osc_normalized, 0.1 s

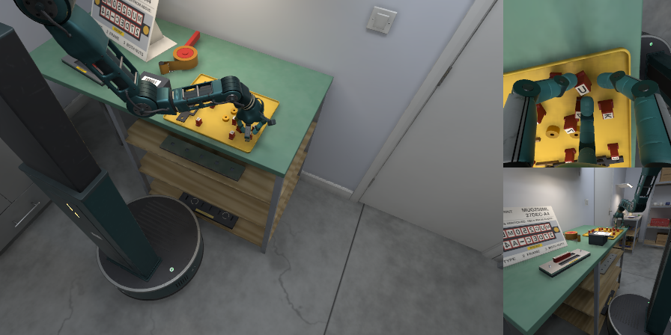R 349 -374 942, 0 0 -100, -75 66 0, 29, tips 0 -23 152, 20 12 152, -19 11 152. Base. Camera -354 -683 1836, 52 21 -82, 44 -90 5

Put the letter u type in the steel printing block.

[0.000, 0.006, -0.005, 0.000, 0.000, 0.000, 0.61, 0.000, 0.000, 0.000, 0.000, 0.000, 0.000, 0.000, 0.000, 0.000, 0.000, 0.000, 0.000]
